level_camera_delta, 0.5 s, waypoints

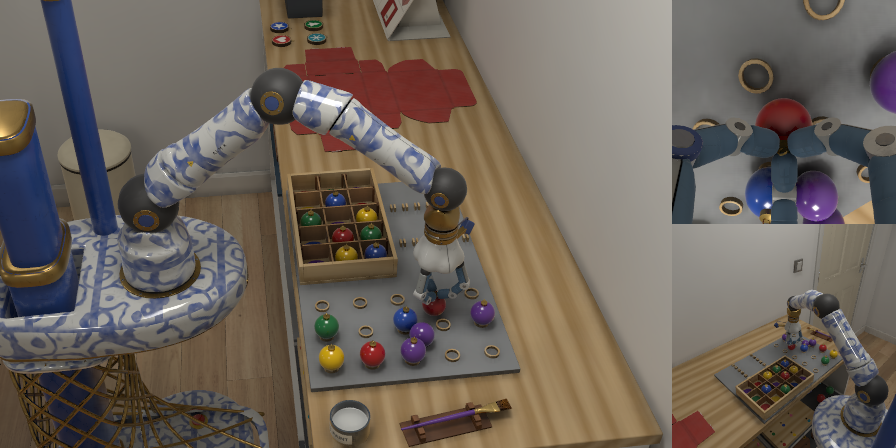R 185 1134 1190, 0 100 0, 33 0 -95, 7, tips 0 -12 133, 10 6 134, -9 5 134. Base. Camera 1191, 0 63 78, 100 0 0

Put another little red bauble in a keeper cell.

R494460515500500500493t500503497i495497496m505496496 B500500500
